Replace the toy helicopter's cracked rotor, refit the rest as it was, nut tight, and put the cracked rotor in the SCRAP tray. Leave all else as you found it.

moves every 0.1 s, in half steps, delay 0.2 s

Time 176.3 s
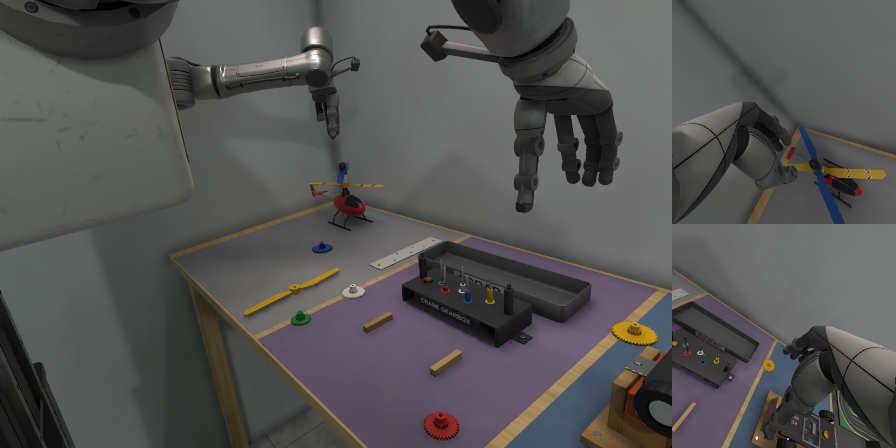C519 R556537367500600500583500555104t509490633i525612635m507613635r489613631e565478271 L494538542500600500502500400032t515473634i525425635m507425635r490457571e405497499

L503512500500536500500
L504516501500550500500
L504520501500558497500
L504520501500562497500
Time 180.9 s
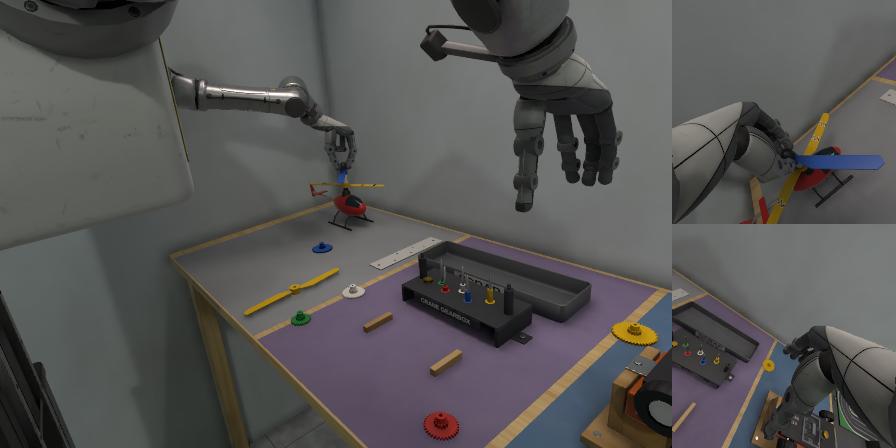C519 R556537367500600500583500555104t509490633i525612635m507613635r489613631e565478271 L497562544500600500411500454011t516463634i526434635m507436635r490456568e393497498

L498510499499426502500t503473489i498512496m499512495r500499497
L500510497500424500500t503472488i498513495r500499497
L500510497502424501500t503472488m500509496r500499497
L498508499502428501500t502473488
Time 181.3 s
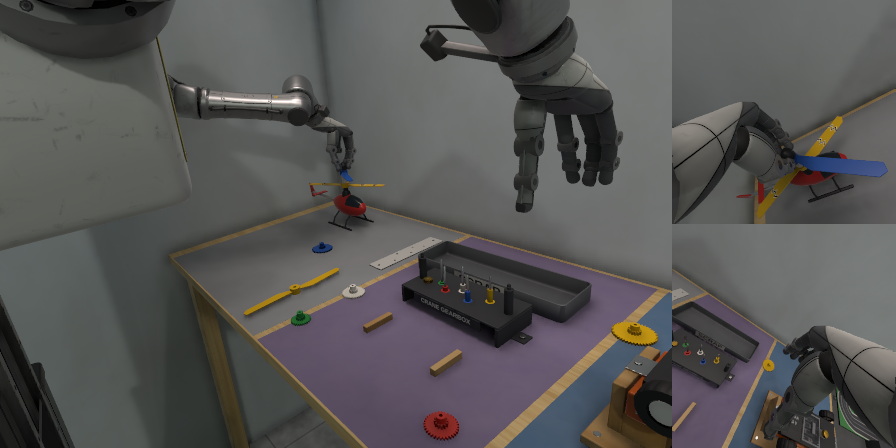C519 R556537367500600500583500555104t509490633i525612635m507613635r489613631e565478271 L497562544500600499433500426009t516463634i526436635m506439634r490456564e395503496

L498508499500454503500t502473489r499499498
L497508497499482502500t502473489m500510496r499498499
Lt502473489
Lt502473488
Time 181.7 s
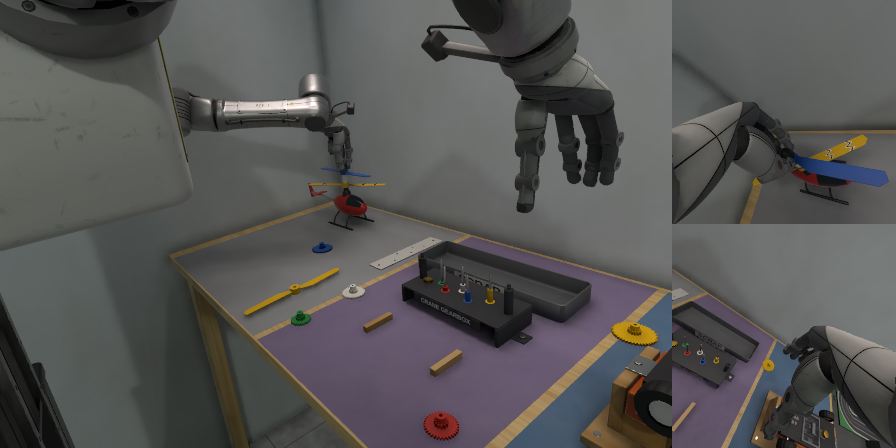C519 R556537367500600500583500555104t509490633i525612635m507613635r489613631e566478271 L497562543501600501473501404008t517462634i526437634m506438633r489455561e403511495

Lt502473488
Lt502473488
Lt502473488
Lt502474489
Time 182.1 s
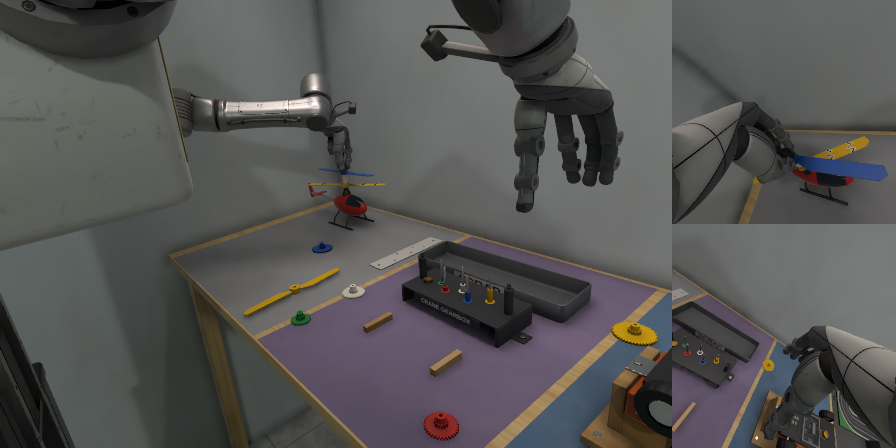C519 R556537367500600500583500555104t509490633i525612635m507613635r489613631e565478271 L497562543501600500475501403008t517461634i526436634m506438633r489453560e403511494

Lt502474489
Lt501474489m500509496
L497506500t501478491i497510496m500507497
L497502500t500480492i497509497m501506498
L497500500500478500500t500482493e521504499
L497500500500450500500t500483494i498508497m500505499
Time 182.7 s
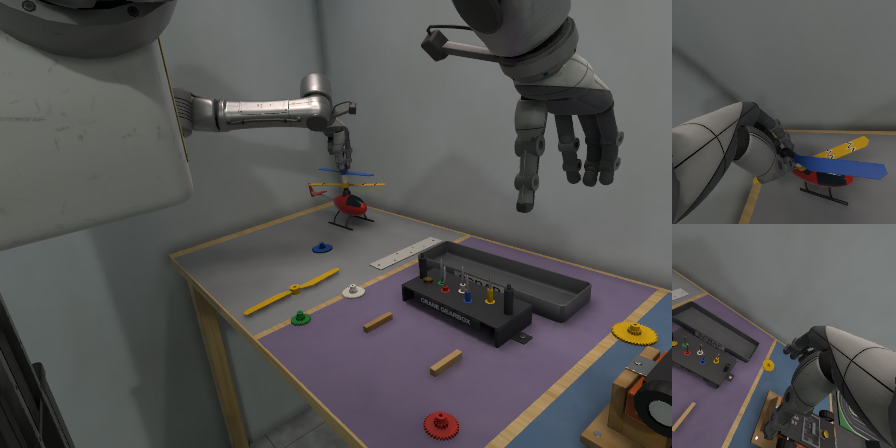C519 R556537367500600500583500555104t509490633i525612635m507613635r489613631e565478271 L497562543500600500475500403008t517462634i526436634m506438633r489453560e403511494

L500502497499434502500t500486495i498508497m500504499
L500502497499430502500t500485495
L498502496500450500500t500485495
L498502496502478501500t500485495
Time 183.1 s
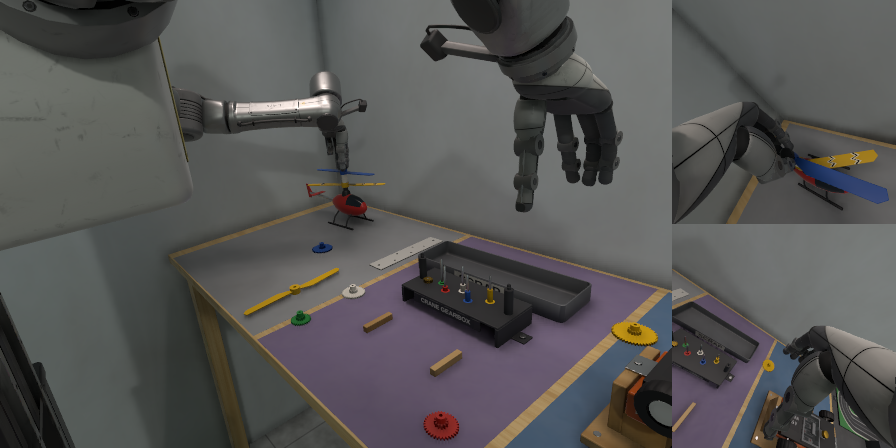C519 R556537367500600500583500555104t509490633i525612635m507613635r489613631e566478271 L497562544501600500504500400009t517462634i526436635m506437634r489453560e411514494

Lt499485495
Lt499485495
Lt499485495
L497502497497498500500t499485495
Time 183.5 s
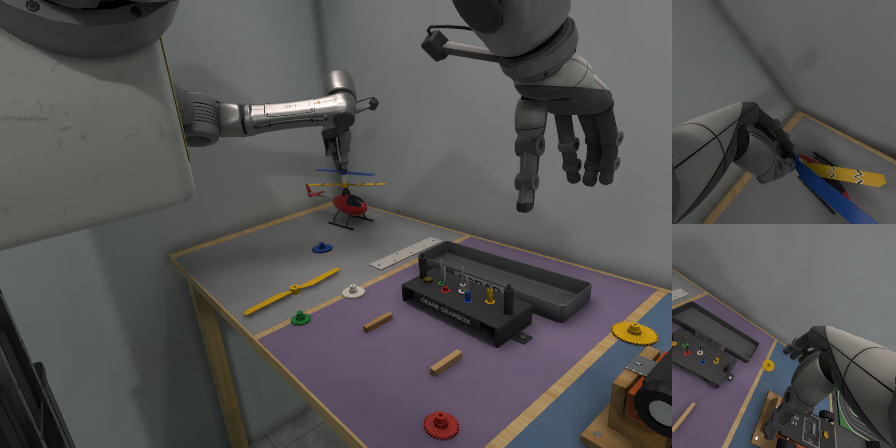C519 R556537367500600500583500555104t509490633i525612635m507613635r489613631e565478271 L497562544500600501526501404010t516462634i526436635m506437634r489453560e417516492

L498502499498470499500t499485495
L498502499500430500500t499485495e582510482
L500502497500408500500t499485495
L501502498500408500500t499485495e609492476
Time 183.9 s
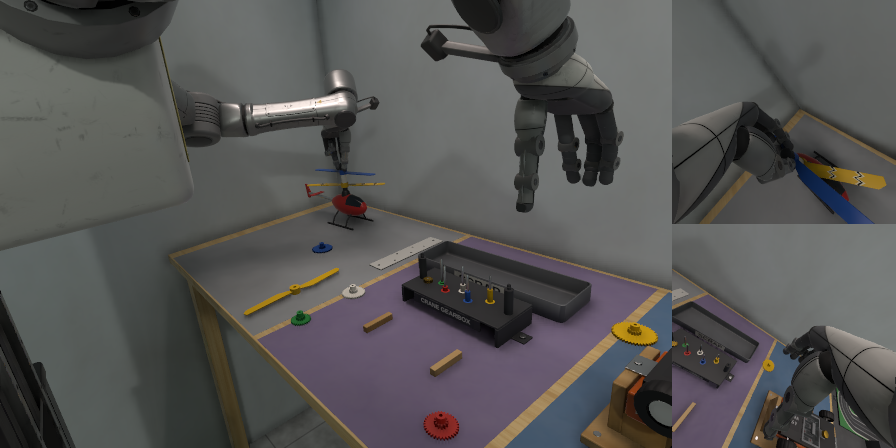C519 R556537367500600500583500555104t509490633i525612635m507613635r489613631e565478271 L497562544500600500534500406010t516462634i526436634m506437634r489453560e420517491

L500500497499428502500t499491498i499504499m500502500e578464494
L497498497499462502500t500499500i500501500m500500501
L494496498t500501500i500499500m500499500e515482504
L497494497500498500500e505488504
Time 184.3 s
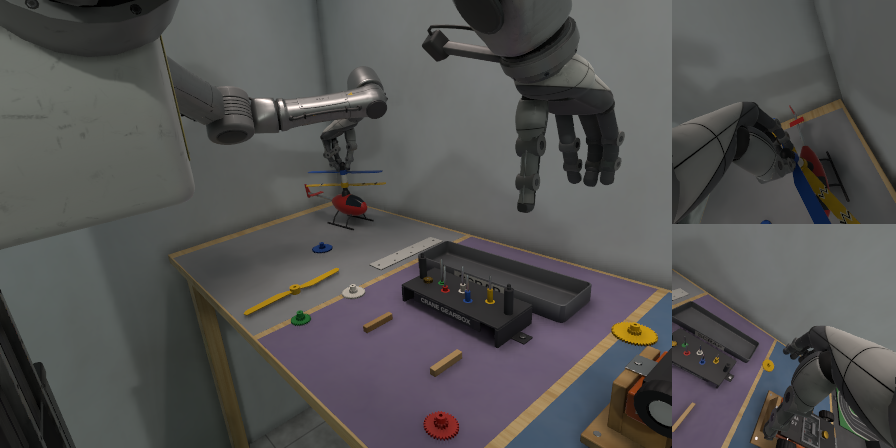C519 R556537367500600500583500555104t509490633i525612635m507613635r489613631e566478271 L497562544501600500580500440010t516462634i526436634m506437634r489453560e439515488

Lt500500499i500499500m500498500e506490502
Lt500500499i500499500
L498496499500518500500t499504500i500496500m500495500
L498498499500554500500t499507500i500494500m500492500r500502505
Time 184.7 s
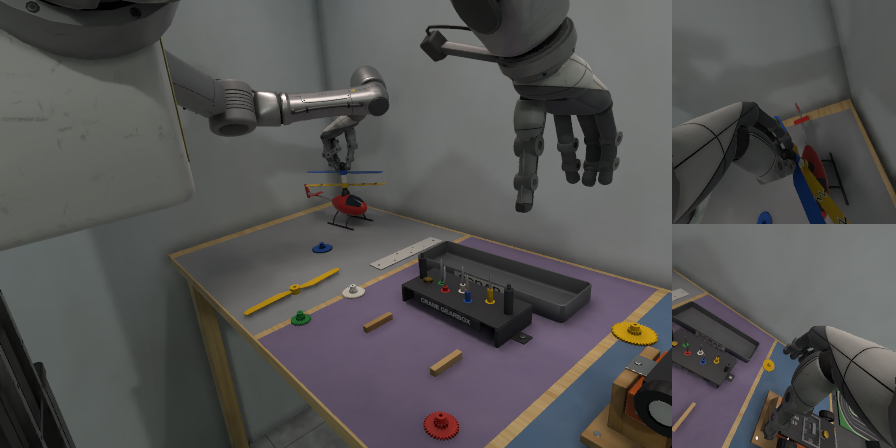C519 R556537367500600500583500555104t509490633i525612635m507613635r489613631e565478271 L497562543500600500585500448014t516465634i526434635m506436634r489453560e439512490

L496498499500582500500t499505500m500492500r501503507
L494498498498594499500m500497500r501503507e405482527
L497498497498596499500i500500501m500500501r500501506
L497498497498596499500
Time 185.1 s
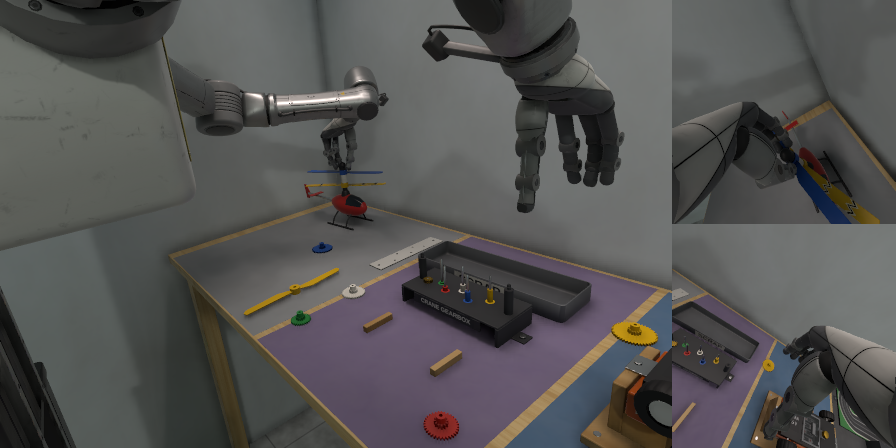C519 R556537367500600500583500555104t509490633i525612635m507613635r489613631e565478271 L497562544499600500563501422026t515470634i526428635m506428634r489455565e429512493

L498498499500594497500e412466515
L498496499500594497500t500500501r500500501
L500496497500594497500
L497496497500596497500
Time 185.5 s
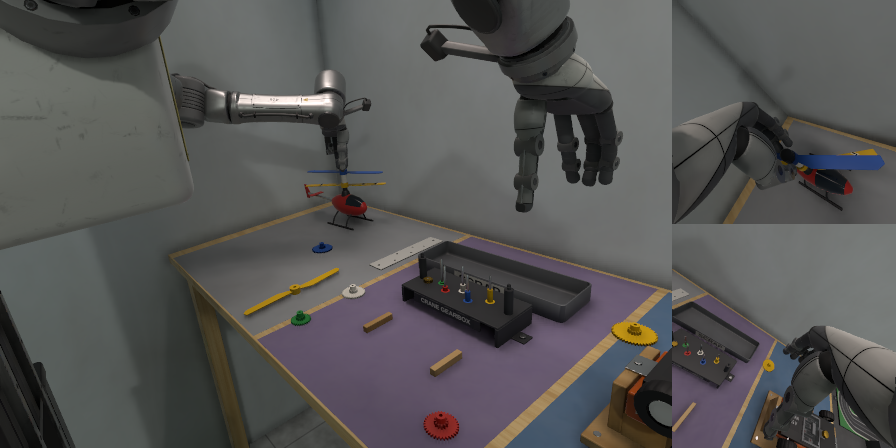C519 R556537367500600500583500555104t509490633i525612635m507613635r489613631e565478271 L497562544499600500505500400027t515471634i526428636m506428635r489457570e409505497

L497496497500596497500
L497494500498594499500
L499494502500576497500e497450510
L502492501499540494500
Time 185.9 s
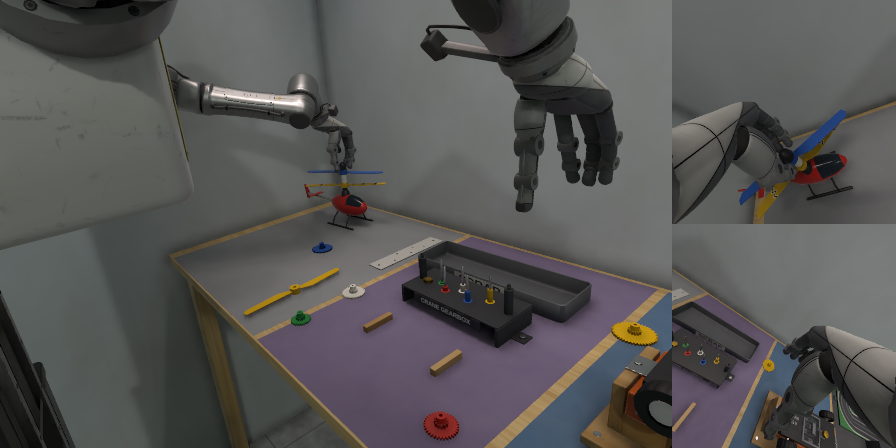C519 R556537367500600500583500555104t509490633i525612635m507613635r489613631e565478271 L497562543499600500433499426027t515471635i526428636m506428635r489457571e395496498

hold
hold
hold
L498496499
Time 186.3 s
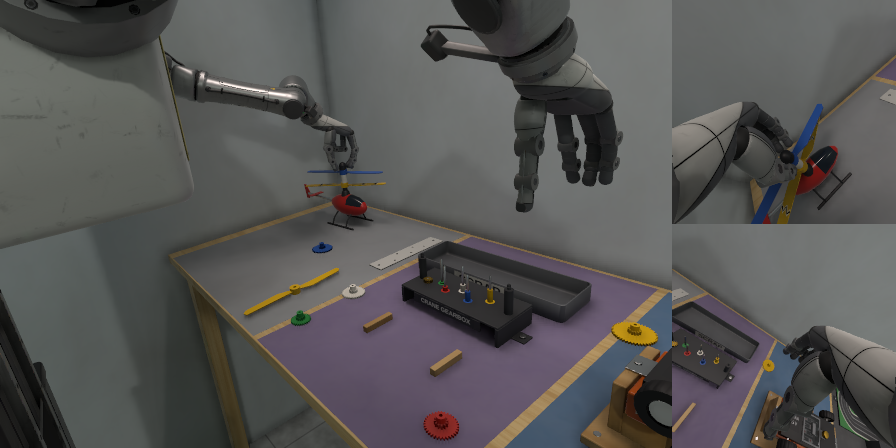C519 R556537367500600500583500555104t509490633i525612635m507613635r489613631e565478271 L497562544500600500411500454027t515471635i526428636m506428635r489457571e394489500

L497496500t500497500i500504500m500502500
Lt501494500i500507500m500505500
L498496499t501494500i499507500m500505500
Lt501494500i499507500m500505500
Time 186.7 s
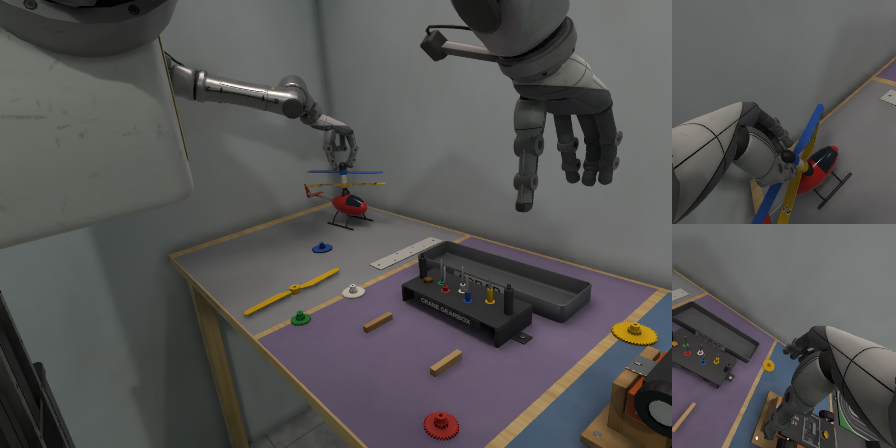C519 R556537367500600500583500555104t509490633i525612635m507613635r489613631e565478271 L497561544501600500411500454025t515470635i526429636m506428635r489457571e394489500

Lt501495500i500507500m500505500
Lt500500499i500502499m500505500
Lt500500499m500503500
Lt501490497i499507497m500503498
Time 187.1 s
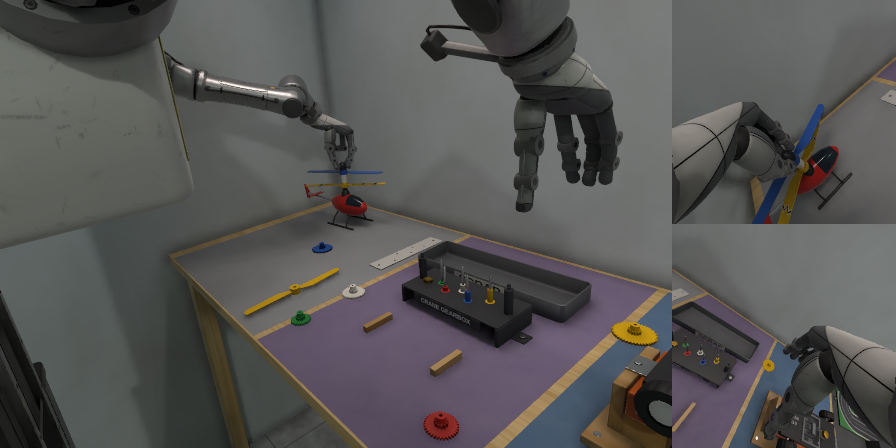C519 R556537367500600500583500555104t509490633i525612635m507613635r489613631e565478271 L497561544501600500411501454013t516465635i526436637m506435636r489457571e394489500

Lt502483495i498510497m500504497r500500497
Lt502483496
Lt502485496m500505498r500500497
L500500497t501486496r500500497
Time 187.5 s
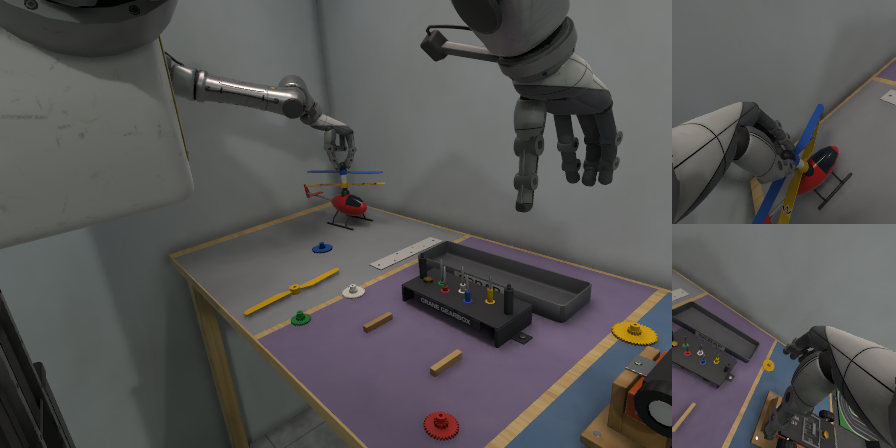C519 R556537367500600500583500555104t509490633i525612635m507613635r489613631e565478271 L497561544501600500411500454011t516464634i526438636m507436635r489457569e394489500

L500504497502494501500t501486496r500500497
L500506497500462503500t501486496r500499497
L500506497499430502500t502483495i498510497m500506497r500499497
L500504497500412500500t502482494i498511497m500507497r500499497
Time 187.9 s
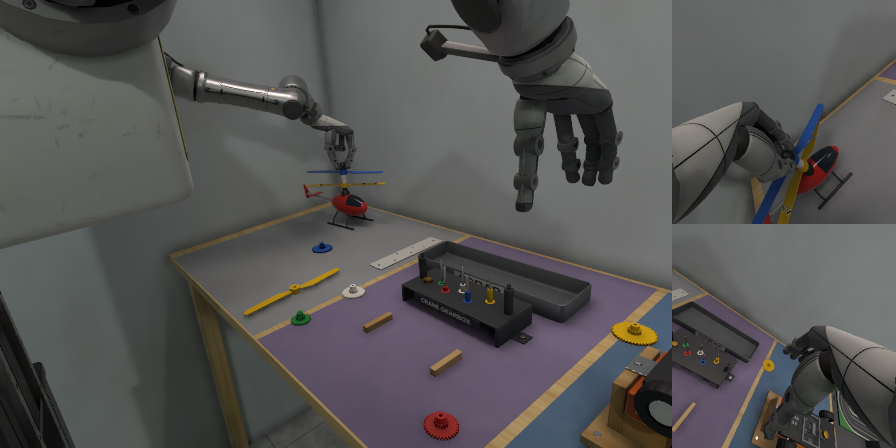C519 R556537367500600500583500555104t509490633i525612635m507613635r489613631e565478271 L497562544500600500414500449011t516464635i526437636m507436635r489456565e394490500

L500504497500404500500t502481494r500499497
L500504497502402501500t502481494
L500504497502404501500t502481494r500499498e579546493
L498504499502404501500t502481494r500499499
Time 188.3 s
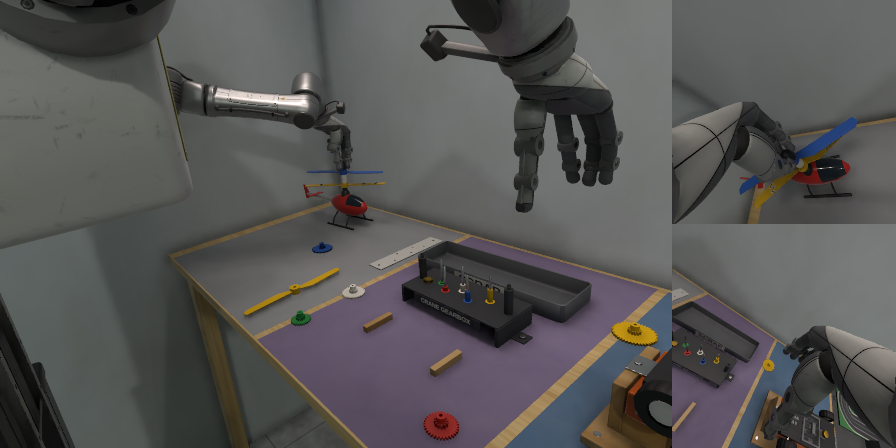C519 R556537367500600500583500555104t509490633i525612635m507613635r489613631e565478271 L497562544500600499454499411010t516463635i527438636m507437635r489455562e399499498

L498504499500404503500t502481494r500499499
L498504499500404503500t502481494
L500504497500404503500t502481494e611524476
L498504499500404503500t502481493
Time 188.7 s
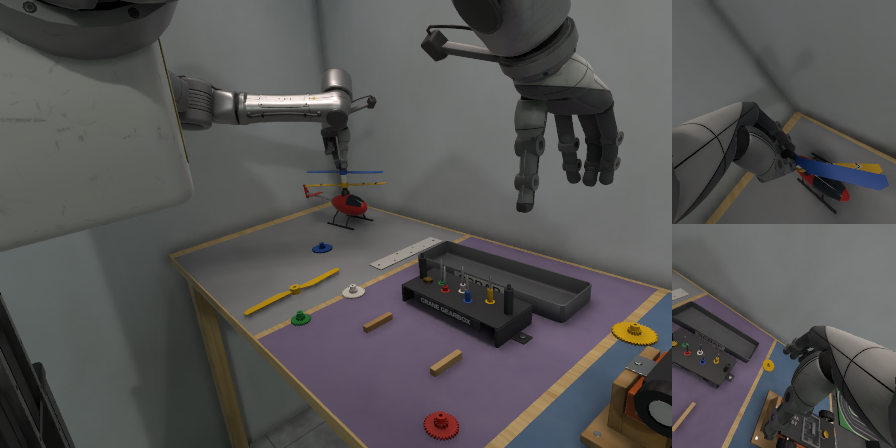C519 R556537367500600500583500555104t509490633i525612635m507613635r489613631e566478271 L497562544501600500532499405010t516463635i527438636m507437635r489454560e415508496

L498504499500408503500t501485495i498508497m499506497
L498502496500438503500t500494498i499503499m500502499
L497500495t500501500i500499500m501500500
L495496496m501500500
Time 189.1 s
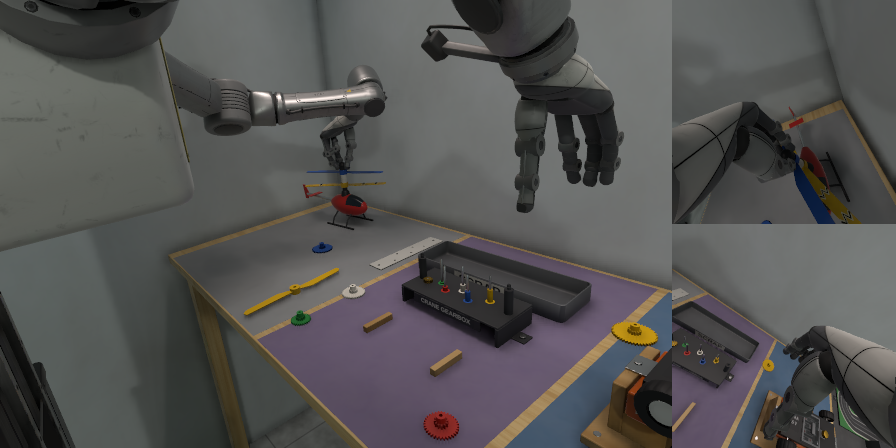C519 R556537367500600500583500555104t509490633i525612635m507613635r489613631e566478271 L497562544500600500584500445010t516463634i527438636m506436635r489454560e437512491

L496494499t500501500m500499500e506488502
Lt500501500i500499500
L500496497500504500500t500502500i500497500m500497500
L500496497500536500500t499505499i500492499m500493499r500501503
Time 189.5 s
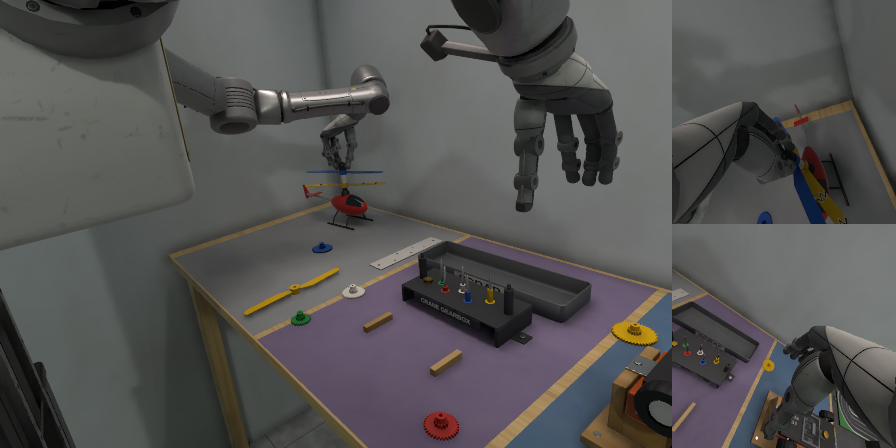C519 R556537367500600500583500555104t509490633i525612635m507613635r489613631e565478271 L497561544500600500586500449014t516466635i527437636m507435635r489454560e440511490

L497498497500572500500i500490499m500491500r500502506
L494498498500590500500t500503500i499494499r500503507e405486527
L494498498498594499500i499499500m500499501r500502507
L497498497498596499500t500499500m500503500
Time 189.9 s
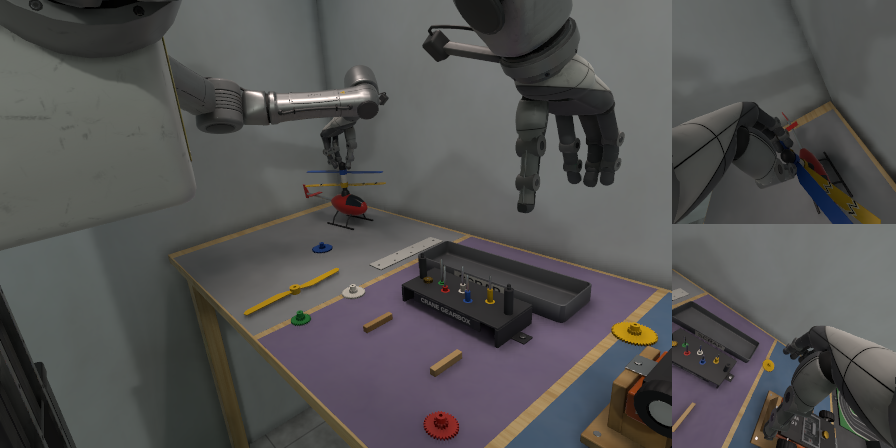C519 R556537367500600500583500555104t509490633i525612635m507613635r489613631e565478271 L497561544499600500564501423027t515470634i527428636m507426635r489455564e432511492

L498498499498596499500t500499500r500500503e408468517
L498498499498596499500
L497498497500596497500r500500501
L497498497500596497500e432456506
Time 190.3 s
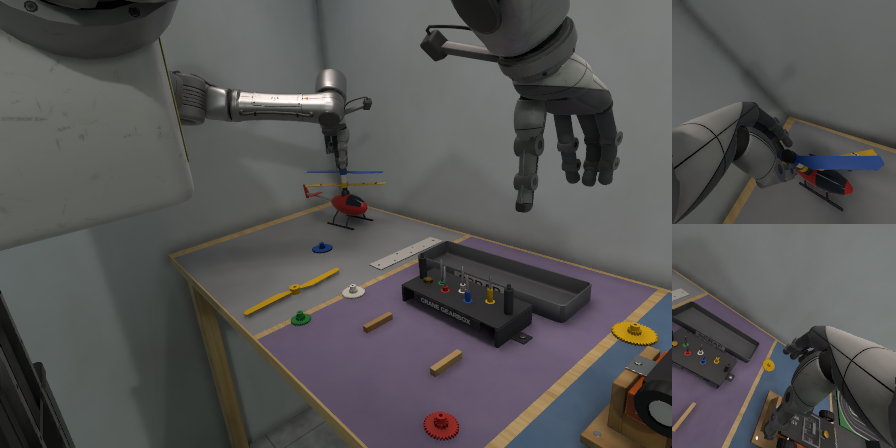C519 R556537367500600500583500555104t509490633i525612635m507613635r489613631e565478271 L497561544499600500498500400026t515470634i526428636m507428635r489457570e411505497

L497496497500596497500
L498496499498596499500
L497496500498592499500
L499494502498558496500
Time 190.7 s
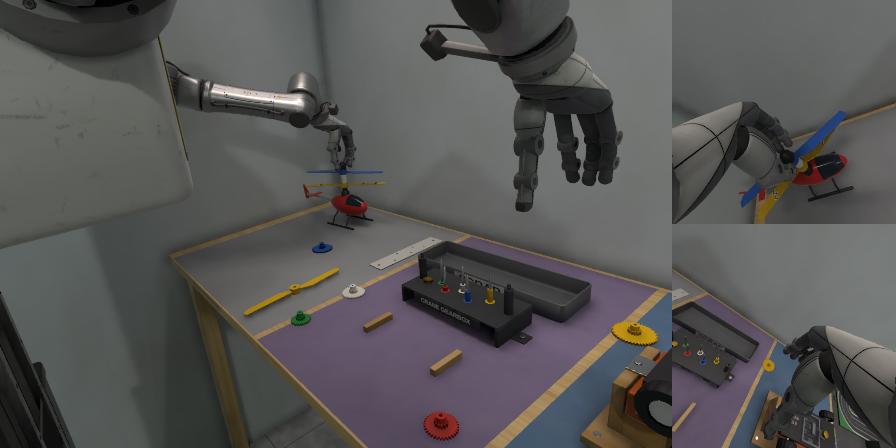C519 R556537367500600500583500555104t509490633i525612635m507613635r489613631e565478271 L497562544499600500433499426026t515470634i526428636m507428635r489457571e397496499

L499494502499522494500
hold
hold
L498496499500500500500
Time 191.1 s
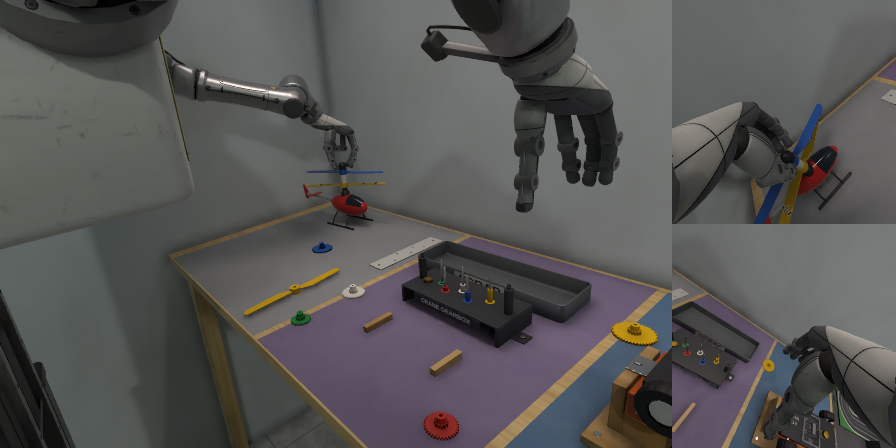C519 R556537367500600500583500555104t509490633i525612635m507613635r489613631e565478271 L497561544500600500411500454026t515470634i526428636m507428635r489457571e394489500

Lt500498500i500503500m500501500
Lt501495500i500506500m500505500
Li500506500
Lt501495500i500506500m500505500
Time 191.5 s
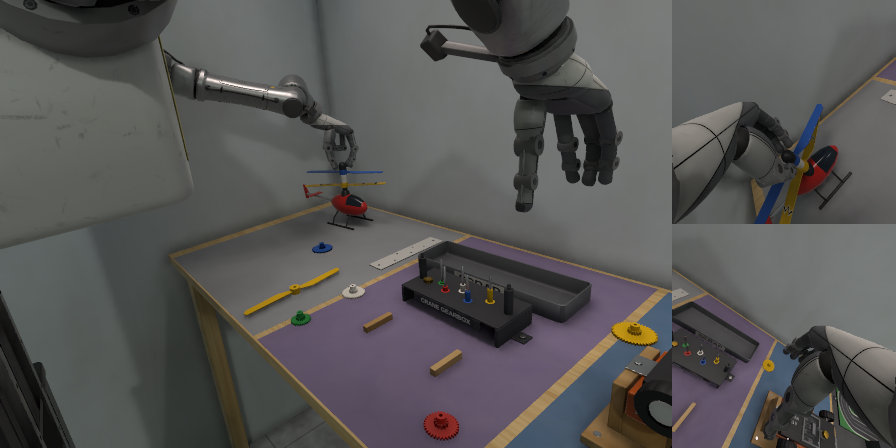C519 R556537367500600500583500555104t509490633i525612635m507613635r489613631e565478271 L497561544500600500411500454023t515469634i526430636m507429635r489457571e394489500

Lt500501500i500506500m500505500
Lt500501500i499506500m500505500
L500498497t500497499i499502499m499500500
Lt501489497i499503498m499501498r500500499
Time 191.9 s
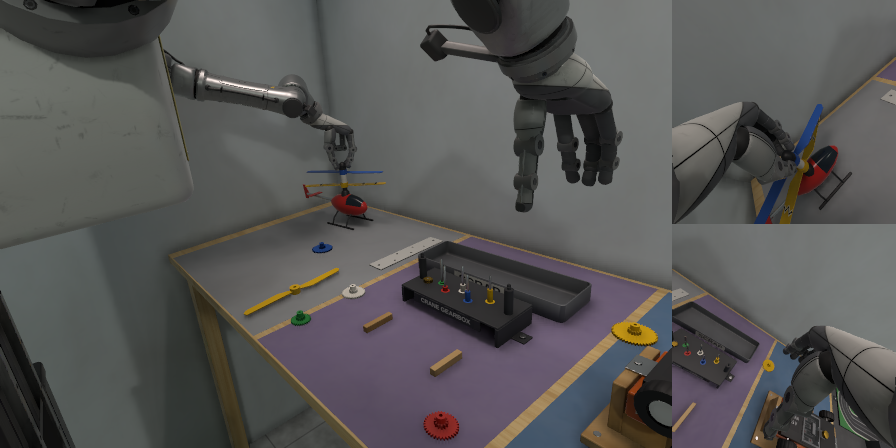C519 R556537367500600500583500555104t509490633i525612635m507613635r489613631e565478271 L497561544500600500411500454015t516467635i526437636m507435636r489457571e394489500

Lt502482495i499505497m500504497r500500497
Lt502481494i498508497m500507497
Lt501483495i498509497r500500497
L500500497t501484495i498510497r500500497
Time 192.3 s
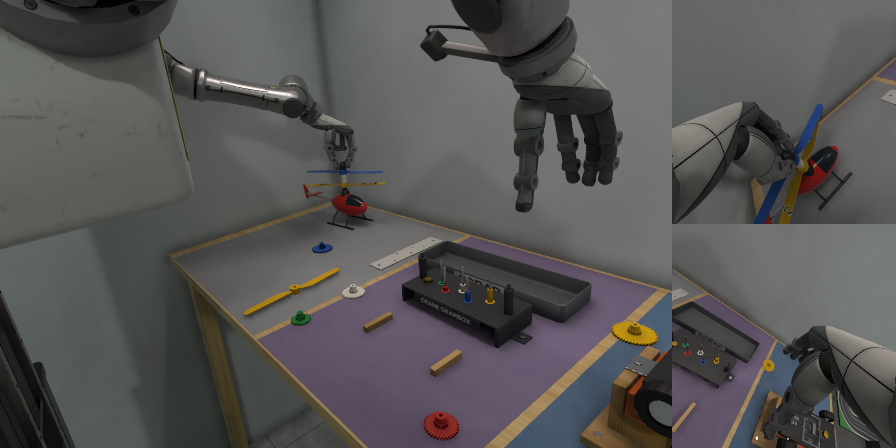C519 R556537367500600500583500555104t509490633i525612635m507613635r489613631e565478271 L497561544500600500411500454012t516465634i526437635m507435635r489457570e394489500

L500504497500494500500t501484495r500500497
L500506497499462502500t501483495r500499497
L498506496499428502500t501483494i498508497r500499497
L500504497502412501500t501483494r500499497
L500504497502406501500t501483494r500499497
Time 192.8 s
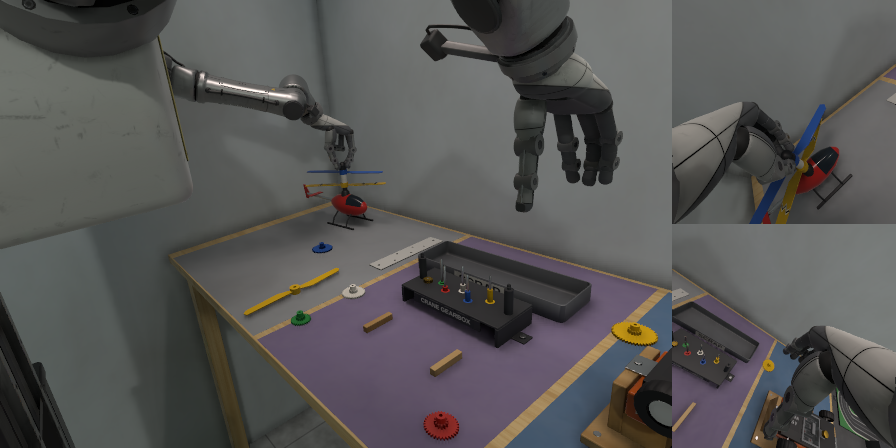C519 R556537367500600500583500555104t509490633i525612635m507613635r489613631e565478271 L497561544500600500414500449011t516464634i526438635m507436635r489457565e394491499

L500504497502404501500t501483494e560548493
L498504499502402501500t501483494r500499499
L498504499502404501500t501483495r500498499
L498504499500404503500t501483495e598538485
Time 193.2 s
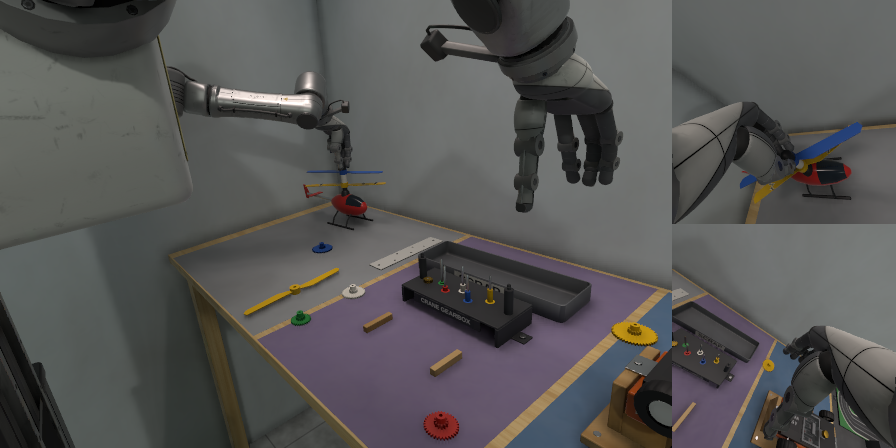C519 R556537367500600500583500555104t509490633i525612635m507613635r489613631e565478271 L497561544500600500471500404011t516464634i525438635m507436634r489455561e402501498

L498504499500404503500t501483495
L498504496500402503500t501483495
L498504496500404503500t501483495i499507498
L498502496500408503500t500486496i499506498m500505498e609506469
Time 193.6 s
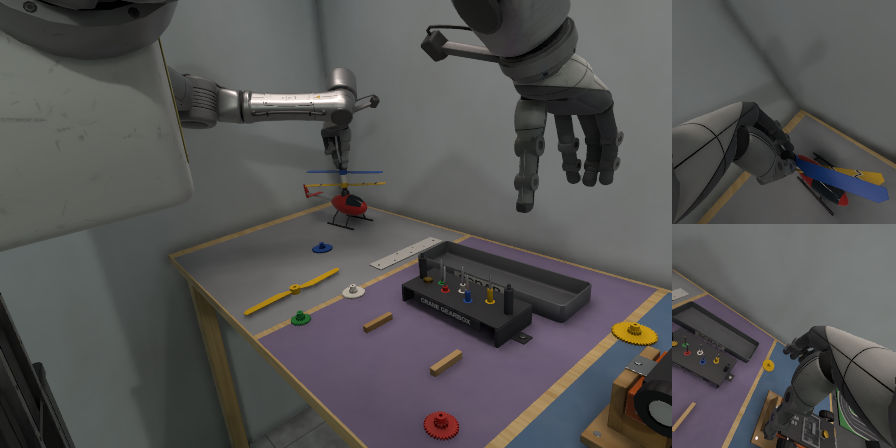C519 R556537367500600500583500555104t509490633i525612635m507613635r489613631e566478271 L497562544501600500540500408011t516464634i525438635m507436634r489453560e420509495

L498500496500440503500t500495498i500502499m500502499
L498498496500476503500t500501500i499500500m500501500
L495496496m499500500
L497494497t500501500i500499500m500499500
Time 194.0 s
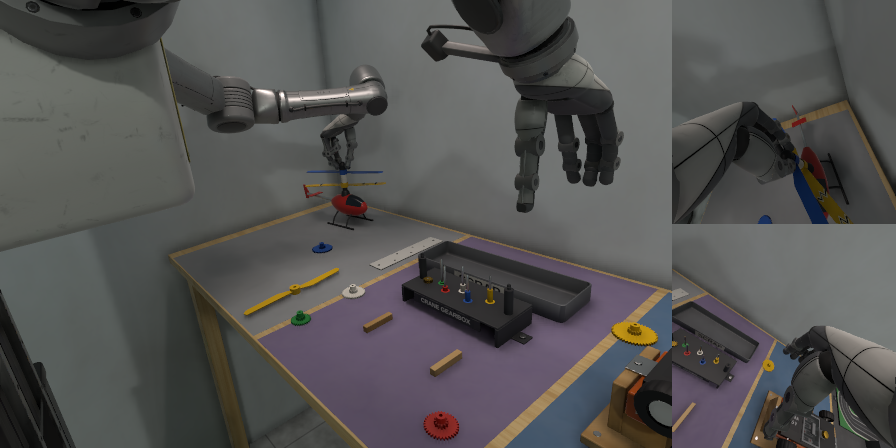C519 R556537367500600500583500555104t509490633i525612635m507613635r489613631e565478271 L497562544500600500585500447012t516464634i526437635m507435635r489453560e439511490

Li500499500
L498496499501504498500t500502500i500497500m500497500
L498498499501536498500t499504500i500494500m500495500r500501503
L497498497500572500500i500494500m500495500r500501505
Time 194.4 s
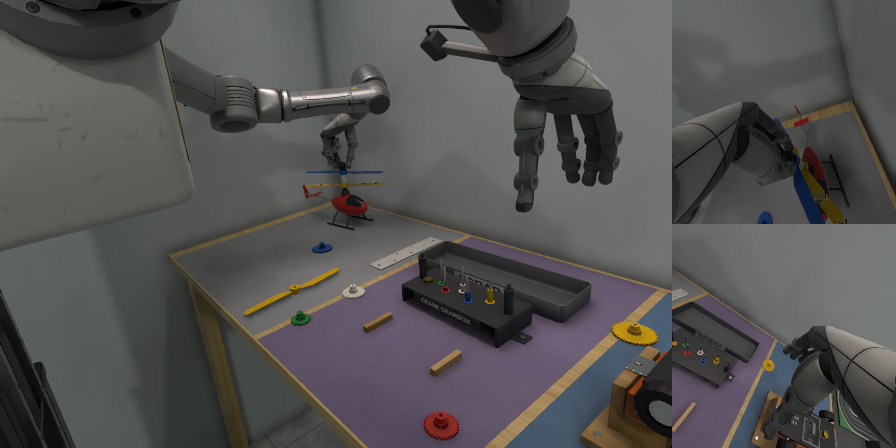C519 R556537367500600500583500555104t509490633i525612635m507613635r489613631e565478271 L497561544499600500586501449016t516467634i525436635m507434635r489453560e440511490

L494498498499590502500t500501500r500501506e409486525
L494498498498594499500r500501506
L497500497498596499500r500501505
L498500499498596499500r500502504e408466517
